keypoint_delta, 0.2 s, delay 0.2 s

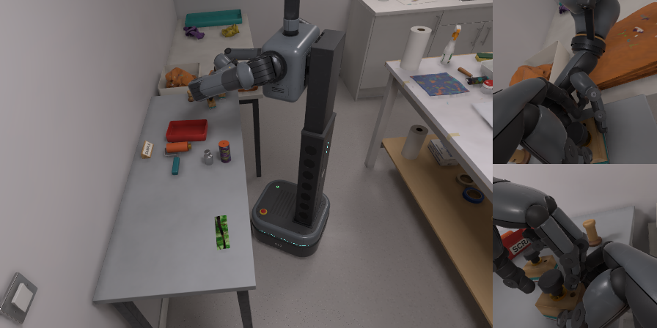R -216 964 1645, 15 57 -81, -98 0 -18, 34, tips 17 17 124, 25 67 125, 6 68 124, -14 43 56. L -205 921 1628, 0 100 -1, 47 -1 -88, 41, tips 17 -18 123, 26 -75 125, 6 -75 124, -13 -40 66. Base. Camera 1873, -4 69 72, 100 6 0

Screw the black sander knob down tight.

R500503500486500497515500502t502530492i499483495m500486495r500500500 L497501501535499536466499465t500500500i500500500m500501500r500499499 B500500500
